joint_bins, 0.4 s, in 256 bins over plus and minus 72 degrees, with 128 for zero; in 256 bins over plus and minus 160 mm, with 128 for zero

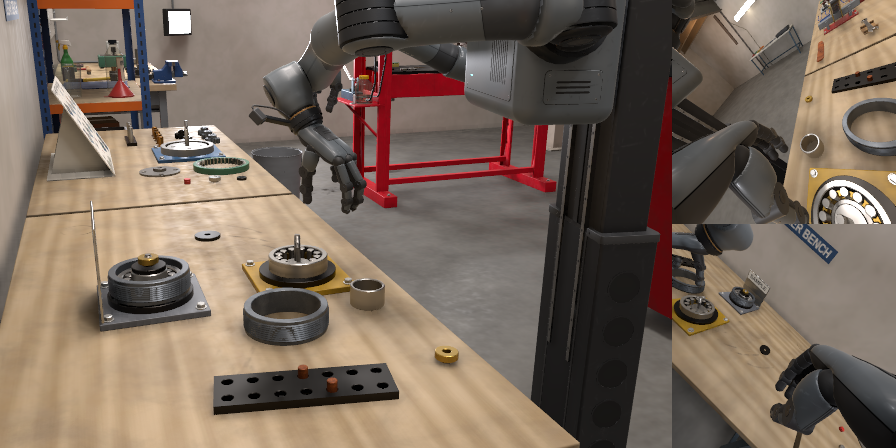R joints -35 48 45 134 79 -79 -15, 356 -469 266, 0 -1 -100, 95 33 0, 17, tips 17 30 124, 25 63 125, 6 63 125, -13 40 67. L joints 87 20 -90 92 114 -100 -136, 405 -25 159, -1 1 -100, 73 -68 -1, 75, tips 17 1 123, 28 -90 125, 6 -91 125, -13 -41 66. Torso joints 786. Camera 574 1158 492, -15 -94 -30, -99 15 0

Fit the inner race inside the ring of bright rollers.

128 128 127 127 127 129 127 44 128 128 128 128 128 128 128 128 128 128 128 128 118 157 124 158 126 144 147 182 128 124 128 128 128 128 128 130 128 128 128 128 131
